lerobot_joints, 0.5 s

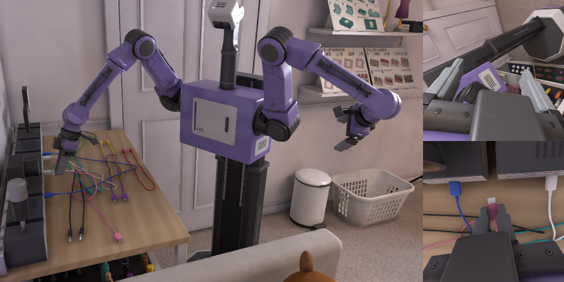R joints 146 -2 -18 109 28 -24 -3, 533 -375 90, 30 -13 -94, -39 -92 0, 16. L joints 157 -6 -90 124 30 -119 63, 34 438 304, -47 -57 -67, 69 24 -69, 94. Torso joints 686. Base. Camera 1177 722 675, -77 -53 -36, -59 81 5
{"right_j1.pos": 145.7, "right_j2.pos": -1.6, "right_j3.pos": -17.8, "right_j4.pos": 108.8, "right_j5.pos": 28.3, "right_j6.pos": -24.1, "right_j7.pos": -2.6, "right_grip.pos": 17, "left_j1.pos": 156.6, "left_j2.pos": -5.6, "left_j3.pos": -89.9, "left_j4.pos": 124.3, "left_j5.pos": 30.5, "left_j6.pos": -118.6, "left_j7.pos": 62.8, "left_grip.pos": 100, "t1.pos": 686.0, "forward.pos": 0.0, "left.pos": 0.0, "turn_left.pos": 0.0}

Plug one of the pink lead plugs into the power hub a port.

{"right_j1.pos": 138.0, "right_j2.pos": 1.8, "right_j3.pos": -20.0, "right_j4.pos": 104.2, "right_j5.pos": 28.9, "right_j6.pos": -20.5, "right_j7.pos": -1.2, "right_grip.pos": 0, "left_j1.pos": 156.7, "left_j2.pos": -5.5, "left_j3.pos": -89.9, "left_j4.pos": 124.2, "left_j5.pos": 30.4, "left_j6.pos": -118.5, "left_j7.pos": 62.8, "left_grip.pos": 100, "t1.pos": 686.1, "forward.pos": 0.2, "left.pos": 0.0, "turn_left.pos": 0.0}
